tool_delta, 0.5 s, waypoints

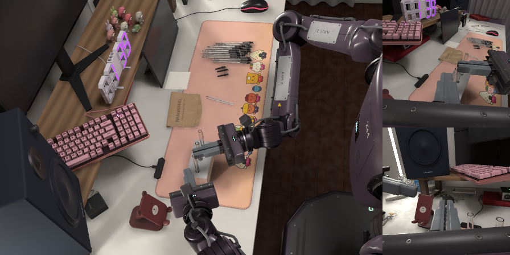R -106 926 541, -98 0 -22, -22 0 98, 2. L -129 902 464, -21 34 92, 97 0 22, 0. Base. Camera 1837, -11 82 56, 99 13 0

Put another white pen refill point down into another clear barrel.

R500500498500499498512 L500500500 B500500500
